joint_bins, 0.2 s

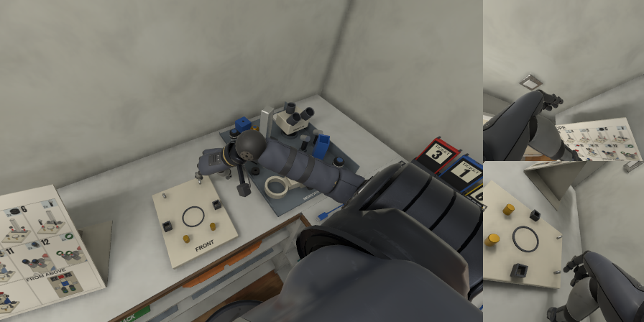R joints 4 43 -15 122 43 -66 -25, 469 -240 85, 26 -19 -95, 61 79 1, 47, tips 15 4 124, 15 89 126, 6 44 74, -10 40 66, -22 39 60. L joints 103 47 -70 104 75 -96 54, 550 200 444, 0 0 -100, -100 0 0, 96, tips 15 12 123, 21 -106 124, 4 -106 125, -13 -107 122, -28 -104 102. Torso joints 738. Base. Head -40 50. Camera 109 -50 645, 49 -41 -77, -64 -76 0

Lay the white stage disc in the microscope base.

135 119 130 123 105 117 152 125 128 128 128 128 128 128 128 128 128 128 128 128 128 128 128 129 127 128 127 128 127 128 255 128 128 128 128 128 128 128 128 128 128 128 128 128 128 128 126 128 128 128 128 128
